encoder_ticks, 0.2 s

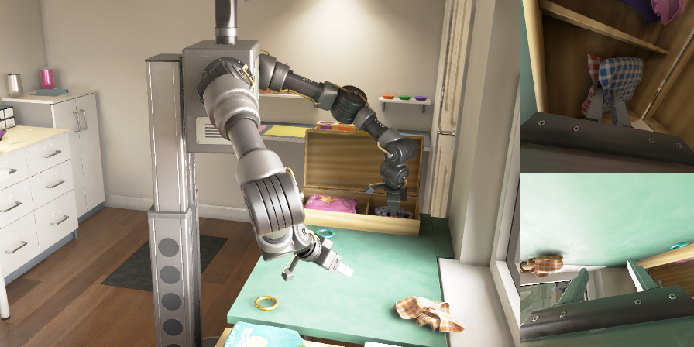R joints 42 62 -119 123 35 -26 43, 359 -237 89, 60 50 -62, -64 77 -1, 70. L joints 73 4 -119 48 -74 -20 131, 608 263 53, 15 49 -86, 16 84 51, 16. Torso joints 802. Base. Camera 209 -1473 742, -4 95 -31, 100 4 1
2523,2750,694,3450,2449,1749,2533,70,2876,2088,690,2589,1211,1825,3536,16,802,0,0,2048

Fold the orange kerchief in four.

2523,2750,694,3450,2449,1749,2533,70,2878,2087,692,2593,1206,1824,3541,16,802,0,0,2048
